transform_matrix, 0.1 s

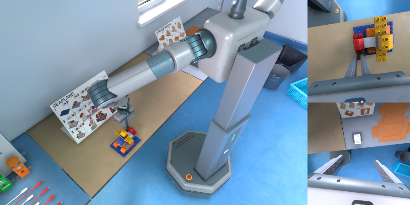R 414 -438 550, 0 0 -100, 0 -100 0, 128. L 282 513 49, 0 0 -100, -25 97 0, 14. Base. Camera -468 846 1168, 54 -40 -74, -59 -80 0
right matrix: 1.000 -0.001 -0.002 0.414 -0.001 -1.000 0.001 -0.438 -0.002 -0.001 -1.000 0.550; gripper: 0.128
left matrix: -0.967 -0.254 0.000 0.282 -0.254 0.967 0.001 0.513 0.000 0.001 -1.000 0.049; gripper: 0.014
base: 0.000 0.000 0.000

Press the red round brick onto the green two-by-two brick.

right matrix: 1.000 -0.001 -0.001 0.414 -0.001 -1.000 0.001 -0.438 -0.001 -0.001 -1.000 0.550
left matrix: -0.967 -0.253 -0.001 0.281 -0.253 0.967 0.001 0.516 0.001 0.001 -1.000 0.048; gripper: 0.000
